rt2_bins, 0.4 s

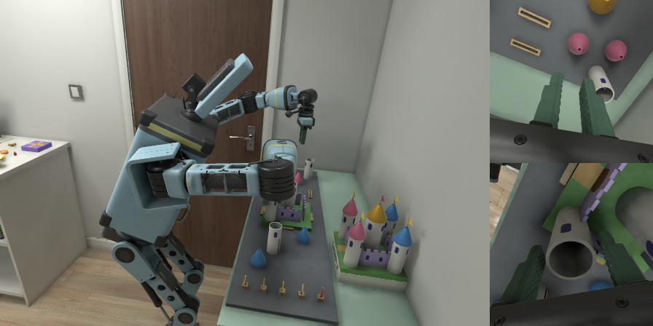R 412 -48 980, 0 0 -100, 81 58 0, 58. L 576 285 1113, 0 0 -100, -2 100 0, 19. Base. Camera 258 -1063 1570, 4 92 -40, 100 -2 5

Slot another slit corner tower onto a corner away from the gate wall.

0 127 121 153 128 128 137 121 128 128 128 128 128 128 210 128 128 128
